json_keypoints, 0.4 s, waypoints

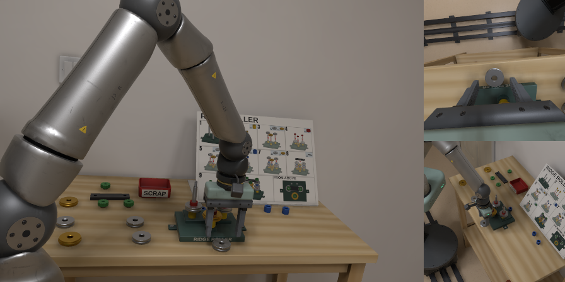R 500 -91 885, 0 0 -100, -72 69 0, 64. Base. Camera -213 -494 1319, 81 53 -25, 57 -81 12
{"arm": {"points": [499.9, -90.8, 1005.1, 530.0, -120.0, 885.1, 469.7, -61.7, 885.1]}, "base": [0.0, 0.0, 0.000]}

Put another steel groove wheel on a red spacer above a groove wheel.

{"arm": {"points": [500.0, -90.9, 974.5, 530.0, -120.0, 854.5, 469.6, -61.7, 854.6]}, "base": [0.1, 0.0, 0.000]}
